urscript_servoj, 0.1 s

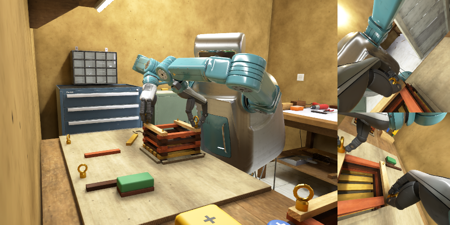R joints 134 26 -98 112 88 -56 45, 505 12 142, 1 0 -100, 68 73 0, 9, tips 14 34 124, 21 57 125, 4 61 125. L joints 130 34 -96 109 144 -104 -109, 376 151 141, 0 0 -100, 99 -13 0, 8, tips 17 -36 124, 21 -58 124, 4 -61 125. Torso joints 133. Base. Camera 877 891 338, -46 -87 -18, -89 46 1
servoj([2.3453, 0.4529, -1.7188, 1.9579, 1.5306, -0.9798, 0.7848]) # right
rq_move(230) # right
set_thumb([0.014, 0.034, 0.124]) # right
set_index([0.021, 0.057, 0.125]) # right
set_middle([0.004, 0.061, 0.125]) # right
servoj([2.2665, 0.5872, -1.6761, 1.9048, 2.5202, -1.8089, -1.9000]) # left
rq_move(232) # left
set_thumb([0.017, -0.036, 0.124]) # left
set_index([0.021, -0.058, 0.124]) # left
set_middle([0.004, -0.061, 0.125]) # left
set_torso([0.133])
set_base([0.000, 0.000, 0.0000])

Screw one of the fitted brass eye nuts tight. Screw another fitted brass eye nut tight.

servoj([2.4207, 0.3774, -1.7687, 1.9818, 1.4344, -1.0842, 1.1769]) # right
rq_move(255) # right
set_thumb([0.016, 0.048, 0.120]) # right
set_index([0.021, 0.049, 0.123]) # right
set_middle([0.005, 0.056, 0.123]) # right
servoj([2.2554, 0.5131, -1.6498, 1.9127, 2.4748, -1.9099, -2.0740]) # left
rq_move(255) # left
set_thumb([0.014, -0.047, 0.120]) # left
set_index([0.020, -0.052, 0.122]) # left
set_middle([0.004, -0.055, 0.123]) # left
set_base([0.000, 0.000, -0.0003])
